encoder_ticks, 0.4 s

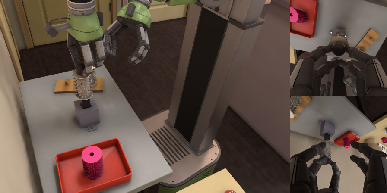R joints -49 -35 32 117 13 -87 -47, 373 58 196, 57 35 -74, -51 86 1, 56, tips 18 -36 146, 18 36 146, -18 36 146, -18 -36 147. L joints -18 -18 85 38 131 133 -116, 480 63 201, 0 0 -100, 7 -100 0, 21, tips 19 18 146, 18 -19 146, -18 -4 141, -18 6 142. Torso joints 795. Base. Camera 682 576 591, -46 -58 -67, -82 56 7
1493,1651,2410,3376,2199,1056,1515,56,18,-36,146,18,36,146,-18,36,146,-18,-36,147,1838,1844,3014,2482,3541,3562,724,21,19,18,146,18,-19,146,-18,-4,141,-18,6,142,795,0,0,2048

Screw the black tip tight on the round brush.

1494,1651,2410,3376,2199,1057,1515,56,18,-36,146,18,36,146,-18,36,146,-18,-37,147,1846,1838,3018,2484,3538,3565,500,25,19,20,146,18,-21,147,-18,-5,141,-18,7,142,795,0,0,2048
